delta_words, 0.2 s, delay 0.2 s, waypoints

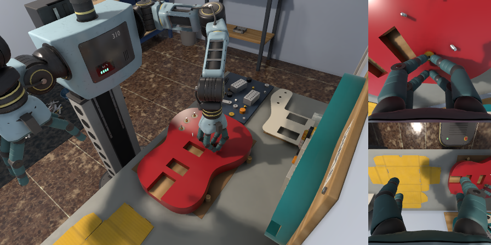R -306 363 298, 0 100 0, 60 0 80, 112, tips 19 -66 131, 19 66 131, -19 66 131, -19 -66 131. L 54 618 508, 3 100 -8, 91 0 41, 4, tips 18 9 132, 19 -11 132, -19 -7 132, -19 7 132. Base. Camera 684, -5 71 71, 100 7 0

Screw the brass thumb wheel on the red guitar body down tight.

R right 1t500500500i500500500m500500500r500500500 L left 18 down 5 away 1 cw 57 close 4t500484491i500523487m500523486r500476486 B500499500
